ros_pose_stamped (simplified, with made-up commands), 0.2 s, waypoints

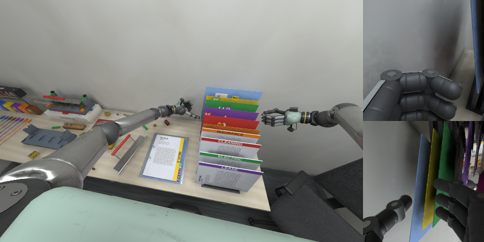R 692 -391 272, 37 82 -45, -91 41 1, 32, tips 0 -25 145, 23 23 146, 0 24 146, -23 23 147. L 773 39 197, 56 -80 -21, -82 -53 -21, 55, tips 0 95 133, 23 22 98, 0 22 98, -23 22 98. Base. Head 10 50. Camera 134 13 798, 63 11 -77, 17 -98 0
right_pose: {position: {x: 0.6919, y: -0.3906, z: 0.2722}, orientation: {x: -0.459, y: 0.715, z: 0.288, w: 0.441}}
right_gripper: {position: 0.0317}
right_thumb: {thumb_x: 0.0000, thumb_y: -0.0253, thumb_z: 0.1451}
right_index: {index_x: 0.0230, index_y: 0.0233, index_z: 0.1462}
right_middle: {middle_x: 0.0000, middle_y: 0.0240, middle_z: 0.1464}
right_ring: {ring_x: -0.0230, ring_y: 0.0234, ring_z: 0.1465}
left_pose: {position: {x: 0.7730, y: 0.0388, z: 0.1973}, orientation: {x: 0.648, y: -0.429, z: 0.587, w: 0.229}}
left_gripper: {position: 0.0553}
left_thumb: {thumb_x: 0.0000, thumb_y: 0.0947, thumb_z: 0.1329}
left_index: {index_x: 0.0230, index_y: 0.0216, index_z: 0.0976}
left_middle: {middle_x: 0.0000, middle_y: 0.0217, middle_z: 0.0978}
left_ring: {ring_x: -0.0230, ring_y: 0.0217, ring_z: 0.0978}
base: {forward: 0.0000, left: 0.0000, turn_left: 0.000}
head: {pan: 0.176, tilt: 0.872}

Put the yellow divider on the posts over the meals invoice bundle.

right_pose: {position: {x: 0.7021, y: -0.3889, z: 0.2755}, orientation: {x: -0.458, y: 0.718, z: 0.283, w: 0.440}}
right_gripper: {position: 0.0316}
right_thumb: {thumb_x: 0.0000, thumb_y: -0.0253, thumb_z: 0.1455}
right_index: {index_x: 0.0230, index_y: 0.0230, index_z: 0.1461}
right_middle: {middle_x: 0.0000, middle_y: 0.0241, middle_z: 0.1463}
right_ring: {ring_x: -0.0230, ring_y: 0.0228, ring_z: 0.1464}
left_pose: {position: {x: 0.7727, y: 0.0386, z: 0.1976}, orientation: {x: 0.647, y: -0.429, z: 0.587, w: 0.229}}
left_gripper: {position: 0.0559}
left_thumb: {thumb_x: 0.0000, thumb_y: 0.0946, thumb_z: 0.1329}
left_index: {index_x: 0.0230, index_y: 0.0216, index_z: 0.0981}
left_middle: {middle_x: 0.0000, middle_y: 0.0217, middle_z: 0.0983}
left_ring: {ring_x: -0.0230, ring_y: 0.0217, ring_z: 0.0983}
